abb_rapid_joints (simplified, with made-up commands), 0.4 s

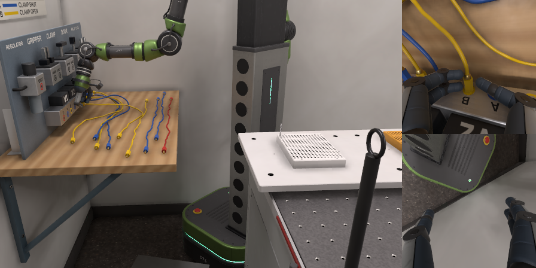R joints 1 -30 44 -23 -29 -10, 6 -217 624, 37 16 -92, 78 48 40, 126, tips 0 -75 146, 12 74 147, -12 74 147. L joints 47 8 82 -25 -76 -90, 405 584 909, 33 -4 -94, -60 76 -24, 19, tips 0 19 130, 12 -17 131, -12 -17 130. Torso joints 799. Base. Camera -998 1221 1346, 67 -65 -37, -70 -71 -1
T_ROB_R: MoveAbsJ [0.8,-29.6,44.3,-22.5,-29.4,-9.6], v10, fine, tool0;
T_ROB_R: g_MoveTo 126.1;
T_ROB_R: Set_thumb [0.0,-74.9,145.6];
T_ROB_R: Set_index [11.5,73.7,146.7];
T_ROB_R: Set_middle [-11.5,73.7,146.7];
T_ROB_L: MoveAbsJ [47.2,8.1,81.9,-25.2,-75.7,-89.7], v10, fine, tool0;
T_ROB_L: g_MoveTo 19.2;
T_ROB_L: Set_thumb [0.0,19.3,129.6];
T_ROB_L: Set_index [11.5,-17.3,130.7];
T_ROB_L: Set_middle [-11.5,-16.7,130.3];
Set_torso [799.3];
Set_base [0.0,0.0,0.0];

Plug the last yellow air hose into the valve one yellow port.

T_ROB_R: MoveAbsJ [0.8,-29.6,44.3,-22.6,-29.4,-9.5], v10, fine, tool0;
T_ROB_R: Set_thumb [0.0,-74.8,145.6];
T_ROB_R: Set_index [11.5,73.6,146.8];
T_ROB_R: Set_middle [-11.5,73.6,146.8];
T_ROB_L: MoveAbsJ [47.5,6.3,87.1,-24.5,-77.8,-92.8], v60, fine, tool0;
T_ROB_L: g_MoveTo 18.6;
T_ROB_L: Set_thumb [0.0,19.0,129.7];
T_ROB_L: Set_index [11.5,-17.9,130.7];
T_ROB_L: Set_middle [-11.5,-18.2,130.6];
Set_base [0.1,0.2,0.0];
